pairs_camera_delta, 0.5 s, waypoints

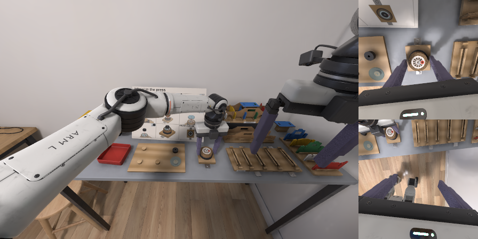R 256 82 286, 0 82 57, 96 15 -22, 128. L 133 155 582, -1 82 57, 100 -4 7, 70. Base. Camera 501, 0 -82 -57

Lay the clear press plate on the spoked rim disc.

R: position x=+0 y=+0 z=+0 | L: position x=-11 y=-29 z=-24 rotation rx=+0.1 ry=-3.2 rz=-2.3 | base forward=+0 left=+0 turn_left=+0.0
